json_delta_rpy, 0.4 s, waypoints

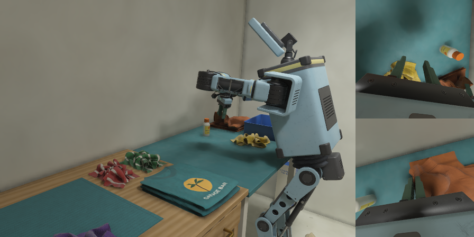R 653 -326 927, 52 -1 -85, -1 -100 1, 6. L 444 5 994, 14 -5 -99, 80 -58 15, 46. Base. Camera -391 1504 1381, 60 -76 -24, -78 -62 2

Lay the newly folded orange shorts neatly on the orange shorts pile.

{"right": {"position": {"x": 34.9, "y": -20.7, "z": 13.6}, "rotation": {"roll": 0.2, "pitch": -2.6, "yaw": 0.0}}}
